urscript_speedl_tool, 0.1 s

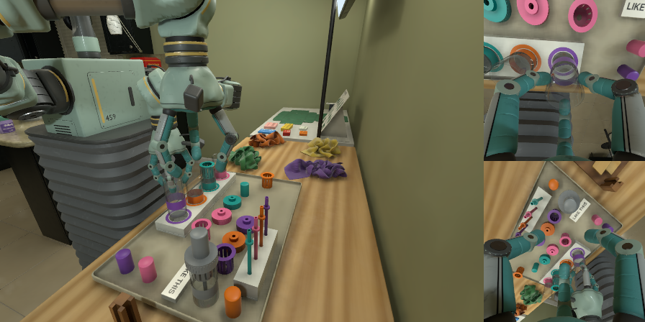R -77 147 349, 0 100 0, -96 0 27, 63, tips 0 -39 146, 35 20 147, -34 20 146. L -189 284 532, 0 100 0, 22 0 -98, 45, tips 0 30 146, 26 -15 146, -28 -16 146. Base. Camera 431, -1 39 92, 100 2 0

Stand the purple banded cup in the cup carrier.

speedl(in_tool([0.000, 0.000, 0.000, 0.00, 0.00, 0.00]), a=5) # right
rq_move(141) # right
set_thumb([0.000, 0.000, 0.000]) # right
set_index([0.000, 0.000, 0.000]) # right
set_middle([0.000, 0.000, 0.000]) # right
speedl(in_tool([0.000, 0.000, 0.000, 0.00, 0.00, 0.00]), a=5) # left
rq_move(201) # left
set_thumb([0.000, 0.000, 0.000]) # left
set_index([0.000, 0.000, 0.000]) # left
set_middle([0.000, 0.000, 0.000]) # left
set_base([0.000, 0.000, 0.00])
